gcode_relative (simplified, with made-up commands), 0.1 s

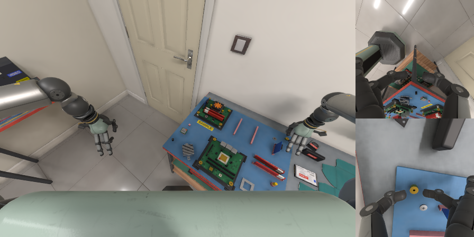R 454 -680 26, -5 2 -100, -93 36 5, 31, tips 0 -25 129, 23 102 129, 0 23 131, -23 100 132. L 419 332 136, -1 -18 -98, 100 1 -1, 27, tips 0 24 129, 23 -102 129, 0 -21 130, -23 -102 129. Base. Head 0 54. Camera 127 -1 691, 58 0 -81, 0 -100 0

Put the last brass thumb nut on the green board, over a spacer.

T1 G91 G1 X0.2 Y0.1 Z-3.8 A0.0 B0.0 C0.0 S30.8
T2 G91 G1 X0.0 Y0.0 Z0.0 A0.0 B0.0 C0.0 S27.3
